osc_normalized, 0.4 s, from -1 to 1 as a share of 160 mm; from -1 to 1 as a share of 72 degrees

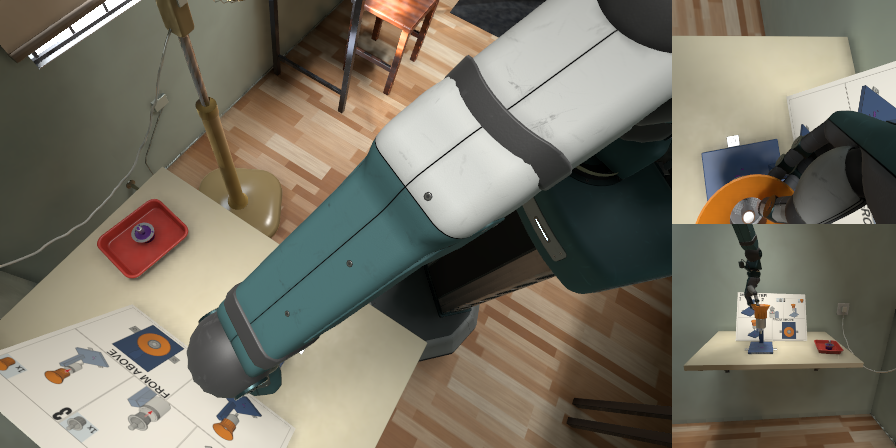R 564 159 216, -6 -60 -80, 9 80 -60, 14, tips 15 32 125, 21 61 125, 4 62 126. Base. Camera 531 220 787, -18 -36 -92, -97 20 11

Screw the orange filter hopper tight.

[-0.165, -0.078, -0.001, 0.000, -0.003, 0.668, 0.70, 0.000, 0.000, 0.000, 0.000, 0.000, 0.000, 0.000, 0.000, 0.000, 0.000, 0.000, 0.000]
